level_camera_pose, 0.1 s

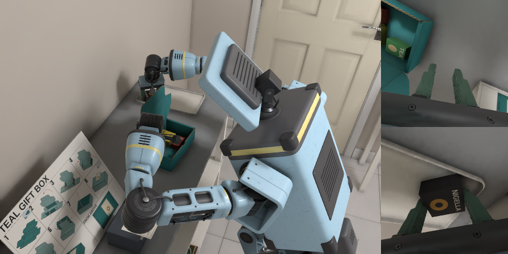R -134 1083 1551, -10 95 30, -94 1 -33, 59. L -88 994 1019, -3 97 24, -23 23 -95, 30. Base. Camera 1975, 3 63 77, 100 -5 0
R466771638490595530406501467059 L478748505497597524477523405030 B500500500

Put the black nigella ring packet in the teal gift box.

R467769638490595530406500467057 L478749505
